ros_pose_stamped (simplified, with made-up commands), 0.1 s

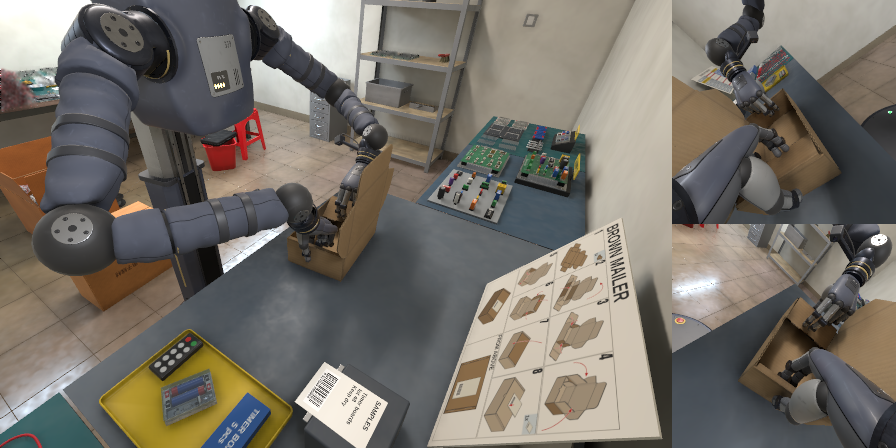R 393 -120 48, 0 -6 -100, 10 99 -6, 3, tips 16 36 124, 25 54 124, 5 54 122, -10 43 56, -22 42 51. L 415 85 63, -1 -13 -99, 10 99 -13, 55, tips 15 -12 125, 24 -82 125, 6 -82 125, -10 -40 66, -21 -39 60. Base. Camera 630 -657 557, -26 77 -58, 94 35 5
right_pose: {position: {x: 0.3931, y: -0.1199, z: 0.0484}, orientation: {x: -0.052, y: -0.998, z: 0.029, w: 0.001}}
right_gripper: {position: 0.0032}
right_thumb: {thumb_x: 0.0164, thumb_y: 0.0356, thumb_z: 0.1241}
right_index: {index_x: 0.0248, index_y: 0.0538, index_z: 0.1237}
right_middle: {middle_x: 0.0049, middle_y: 0.0539, middle_z: 0.1224}
right_ring: {ring_x: -0.0098, ring_y: 0.0429, ring_z: 0.0557}
right_little: {little_x: -0.0223, little_y: 0.0417, little_z: 0.0506}
left_pose: {position: {x: 0.4149, y: 0.0853, z: 0.0626}, orientation: {x: -0.051, y: -0.996, z: 0.067, w: 0.002}}
left_gripper: {position: 0.0551}
left_thumb: {thumb_x: 0.0151, thumb_y: -0.0116, thumb_z: 0.1245}
left_index: {index_x: 0.0237, index_y: -0.0818, index_z: 0.1253}
left_middle: {middle_x: 0.0063, middle_y: -0.0816, middle_z: 0.1247}
left_ring: {ring_x: -0.0098, ring_y: -0.0401, ring_z: 0.0662}
left_little: {little_x: -0.0208, little_y: -0.0388, little_z: 0.0597}
base: {forward: 0.0000, left: 0.0000, turn_left: 0.000}

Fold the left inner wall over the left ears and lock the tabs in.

right_pose: {position: {x: 0.3930, y: -0.1199, z: 0.0488}, orientation: {x: -0.052, y: -0.998, z: 0.029, w: 0.001}}
right_gripper: {position: 0.0000}
right_thumb: {thumb_x: 0.0214, thumb_y: 0.0680, thumb_z: 0.1089}
right_index: {index_x: 0.0196, index_y: 0.0368, index_z: 0.1150}
right_middle: {middle_x: 0.0045, middle_y: 0.0378, middle_z: 0.1124}
right_ring: {ring_x: -0.0099, ring_y: 0.0430, ring_z: 0.0556}
right_little: {little_x: -0.0220, little_y: 0.0418, little_z: 0.0505}
left_pose: {position: {x: 0.4144, y: 0.0850, z: 0.0609}, orientation: {x: -0.050, y: -0.997, z: 0.054, w: 0.005}}
left_gripper: {position: 0.0550}
left_thumb: {thumb_x: 0.0145, thumb_y: -0.0113, thumb_z: 0.1247}
left_index: {index_x: 0.0237, index_y: -0.0816, index_z: 0.1253}
left_middle: {middle_x: 0.0062, middle_y: -0.0822, middle_z: 0.1252}
left_ring: {ring_x: -0.0099, ring_y: -0.0395, ring_z: 0.0661}
left_little: {little_x: -0.0210, little_y: -0.0388, little_z: 0.0596}
